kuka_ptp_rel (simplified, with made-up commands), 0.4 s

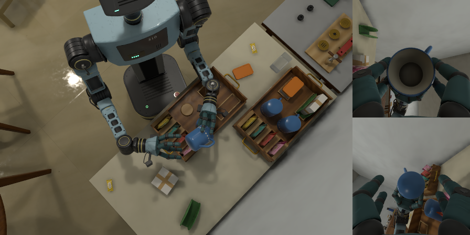R joints 10 9 -8 105 89 -56 90, 525 -26 1020, 42 91 6, 43 -14 -89, 100, tips 19 -58 131, 19 58 131, -19 58 131, -19 -58 131. L joints -14 -4 -1 119 -94 35 -75, 513 98 997, 80 -55 21, -11 22 97, 67, tips 19 41 131, 19 -42 131, -19 -42 131, -19 41 131. Torso joints 684. Base. Camera 552 -34 2021, -14 5 -99, 38 93 -1

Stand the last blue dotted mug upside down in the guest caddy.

R: PTP_REL {A1 0.80, A2 -2.71, A3 -3.87, A4 -1.59, A5 -3.12, A6 2.57, A7 0.41}
R: GRIP(99.9)
L: PTP_REL {A1 0.01, A2 0.03, A3 0.01, A4 0.02, A5 -0.02, A6 0.00, A7 0.07}
L: GRIP(52.0)
